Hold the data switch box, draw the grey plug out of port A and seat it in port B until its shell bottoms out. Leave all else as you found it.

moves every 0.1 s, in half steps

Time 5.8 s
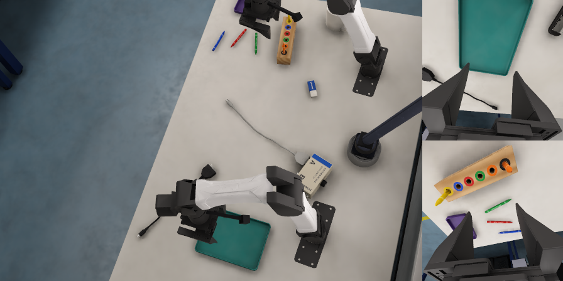C564 R497886529499600498461498408075 L450885357499600502464501407075

L500500500500500500460
R497498488498502498500 L505500514498504504460
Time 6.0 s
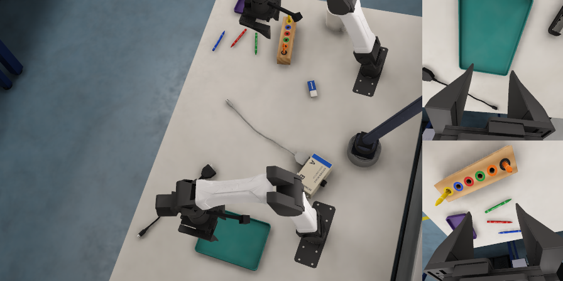C564 R497886529499600498461498408075 L450885357499600502464501407052

R494494466494504494500 L512502537493512508460
R492484445492506493500 L524504564489522511460
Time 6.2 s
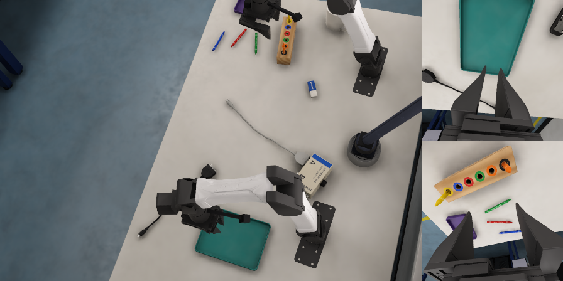C564 R497885528500600498461498408075 L451885360500600501461501408012

R491472425 L538504591487530517500
R498470410492508493500 L548500599484534523500
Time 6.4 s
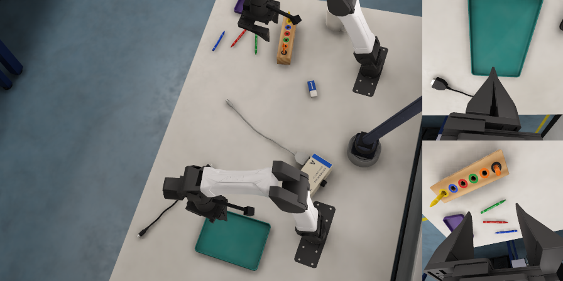C564 R495883523500600497462498408075 L455886368499600499451498413000

R511476398493510490500 L556500598486536527500
R519482391491514487500 L560502592486534529500
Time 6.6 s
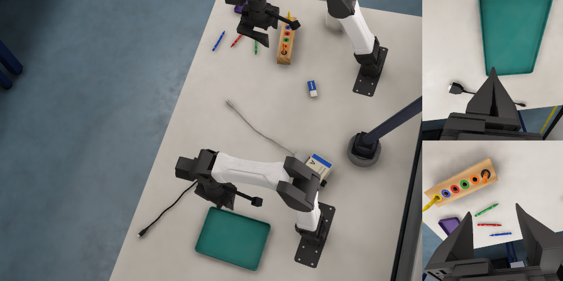C564 R495883517503600496461498408075 L460886376494600497441494419000

R522484385491516487495 L565506586488534531500
R524488377491516489500 L567508581492534534500
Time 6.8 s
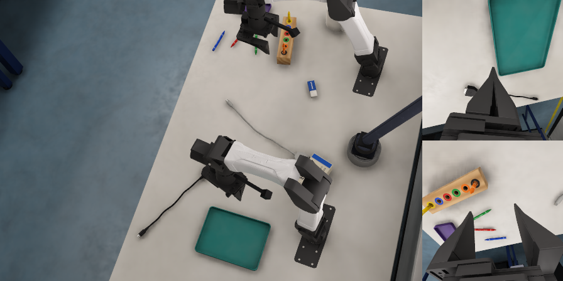C564 R496883509505600495460498409070 L466887383489599495433489427000

R526490371491518491495 L569510577494534534500
R527490365490518493500 L574508571498532534500
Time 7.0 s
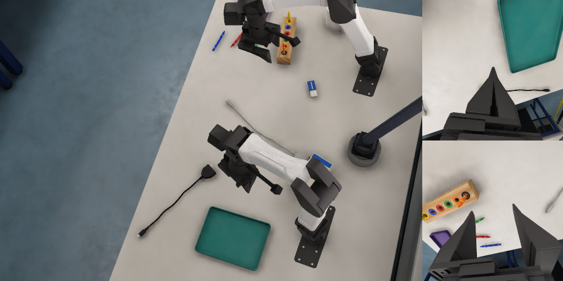C564 R497884501509599494458498409065 L473888389483598495425484436000

R525490363488520495495 L574508565502532536500
R523498359488520493500 L576510559504532536500
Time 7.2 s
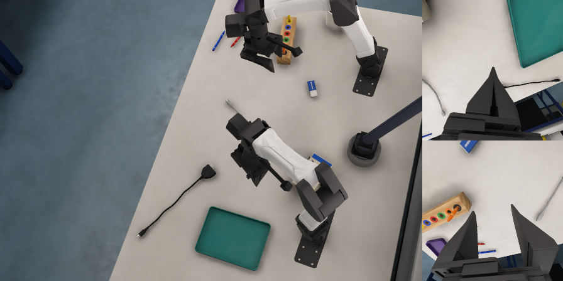C564 R499884491511599492457498410060 L480889395477597497419479445000

R523510357489522489500 L579510553508532535500
R524520353491522485500 L577510547510530535500
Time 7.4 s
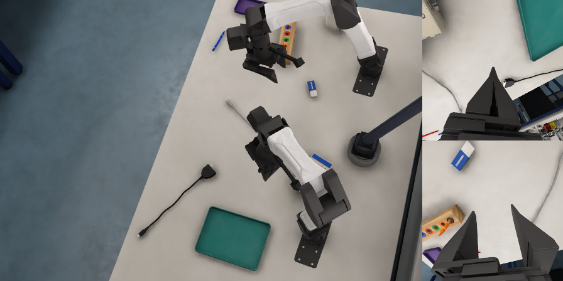C564 R501885482514599491455498411060 L488890399470596501414474455000

R524528351491522483500 L577510543514530533500
R520530351491522483500 L580510537518530531500
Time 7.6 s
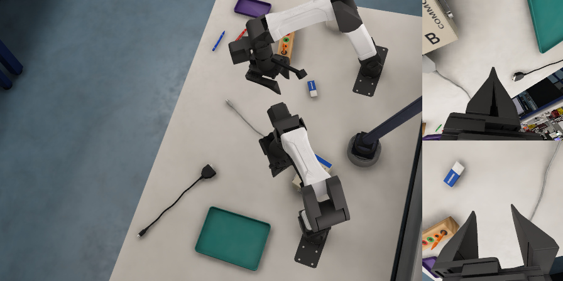C564 R503885472516598489453498412060 L495891402465594506412469465000

R516530351489522483500 L580510533520532529500
R511530354489522485500 L580510529524532528500
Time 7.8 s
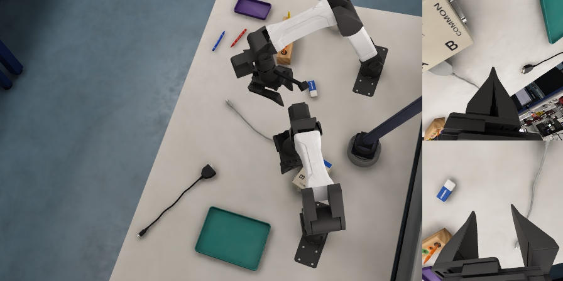C564 R505887462519597487451498413060 L502892404461591513410465474000

R504522354489522487500 L580510527526532526500
R501516358487522491500 L579512523529532524500
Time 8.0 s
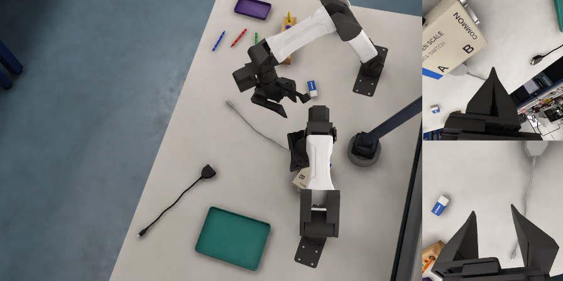C564 R507889453522596486448499414060 L509893405459589521409462484000

R499514360487522491500 L577512519531530520500
R501518366487520491500 L571512515531530518500
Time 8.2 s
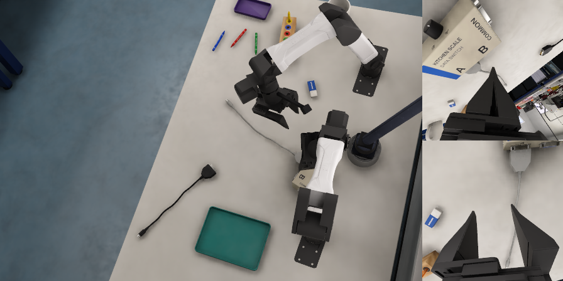C564 R508889444523596483446498416060 L516894406458586529409458492000

R504524372489520489500 L565510512531526514500
R506530378491518489500 L555506512529522510500
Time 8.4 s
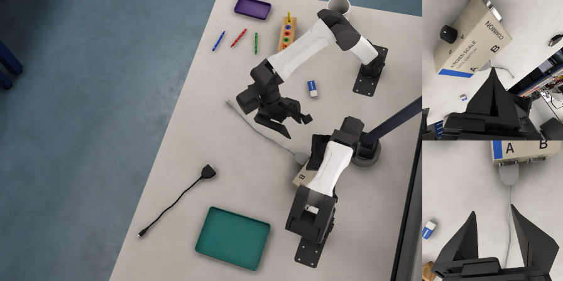C564 R509891436525595481444498417060 L521895406458583537411455499000

R508534384491516489500 L545504511528518506500
R507538392491514491500 L531502512524510504500
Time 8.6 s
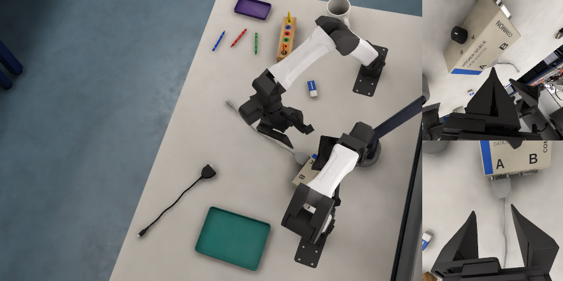C564 R511893429527594479442499419060 L525895406459581543411454503000

R506542404491514491500 L515500511520504501500
R507546426495512492500
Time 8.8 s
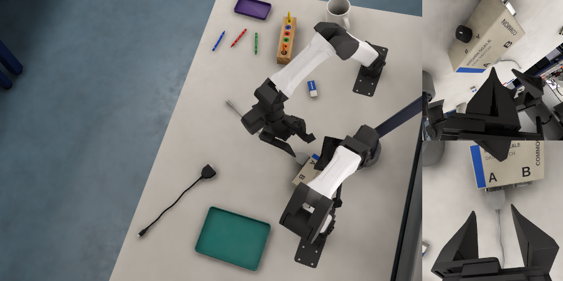C564 R512895423528593478440499420060 L527895406460579546412453503000

R511550451497510490500
R510550469499508490500
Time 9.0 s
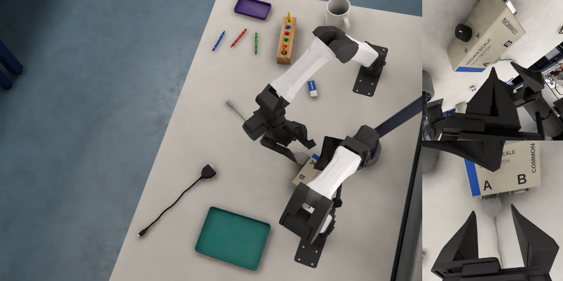C564 R513898420528593477439499421060 L526895407460579547412453503000

R511546481
hold
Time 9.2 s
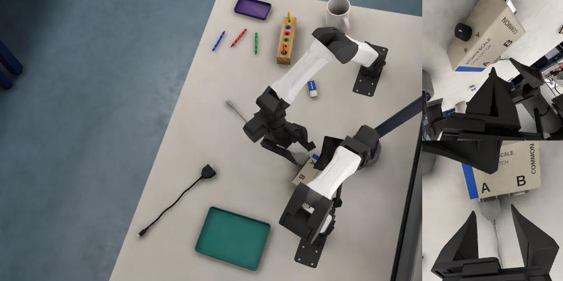C564 R513899419529593477438499421060 L526895407459578547412453502000

R509534489
hold
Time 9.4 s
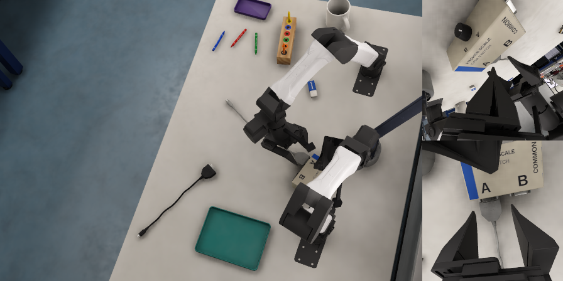C564 R513900419529593477438500422060 L526895407459578547412453502000

R507522488500502494500 L502500504
hold
R511522491
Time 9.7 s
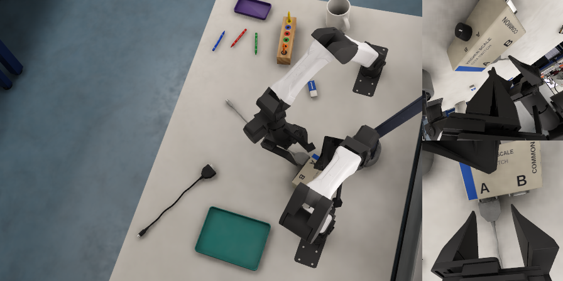C564 R513900419529593476438499422060 L527895407459578547412453502000

R511526491 L508510505506498500500
R513530491 L518522503504500502500
